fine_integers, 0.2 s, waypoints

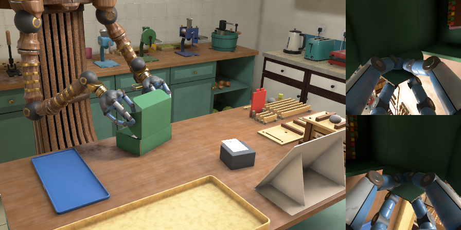R 694 -119 172, 79 22 -57, 58 -57 58, 1, tips 0 -11 177, 10 -2 178, 0 10 178, -12 1 177. L 673 125 171, 81 -10 -58, -49 -66 -58, 2, tips 0 10 177, 11 1 178, 0 -11 177, -11 -1 178. Base. Camera 1764 -1063 807, -61 69 -39, 75 67 2
69404,-11900,17180,22416,13156,13071,146,0,-1069,17692,1049,-191,17842,-48,1036,17764,-1156,85,17740,67272,12505,17130,-22959,11153,-12540,170,0,1009,17689,1068,125,17790,-19,-1121,17743,-1115,-145,17790,0,0,0

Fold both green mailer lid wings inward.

69596,-12078,17132,22150,14062,13288,0,0,-521,17342,-1,-42,17192,3,87,17163,-155,-65,17140,67480,12751,17055,-22694,12082,-12716,0,0,459,17339,68,-23,17191,-18,-172,17194,-65,53,17190,0,2,2
